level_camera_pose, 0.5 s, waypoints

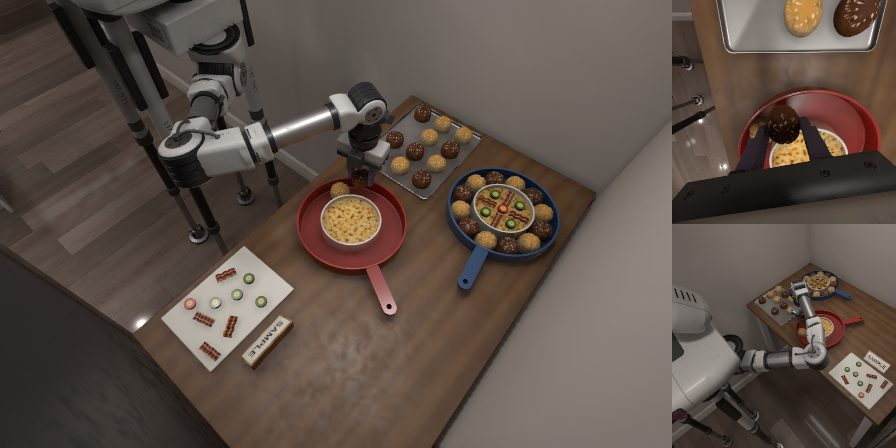R 59 746 617, 1 100 0, 88 -1 -48, 43. Camera 830, 0 84 54, 100 0 0
R515687404501600500588499452043

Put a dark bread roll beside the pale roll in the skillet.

R515693404500600499589499455043
